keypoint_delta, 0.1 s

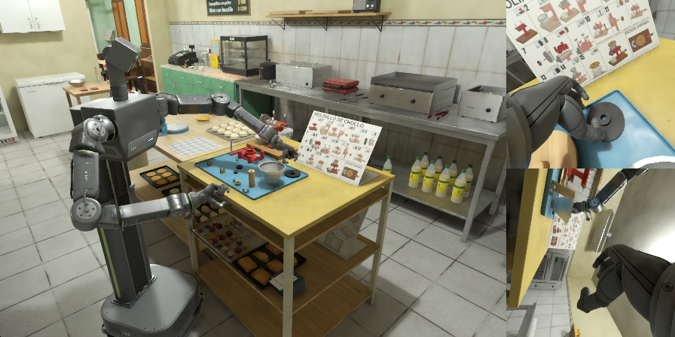R -114 639 1119, 96 19 -18, 25 -45 86, 26, tips 13 13 91, 13 66 91, 6 37 62, -8 34 56, -18 33 50. L 175 698 1561, 20 94 -28, -80 0 -59, 24, tips 13 -14 90, 13 -65 92, 5 -37 62, -8 -34 55, -18 -33 50. Base. Camera 765, -1 42 91, 100 3 0

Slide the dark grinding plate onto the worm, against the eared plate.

R500500500499502496501498504t500500500i500500500m500500499r500500500l500500499 L502522496496500499503500504t500500500i500500500m500500500r499500499l500500499 B500500500
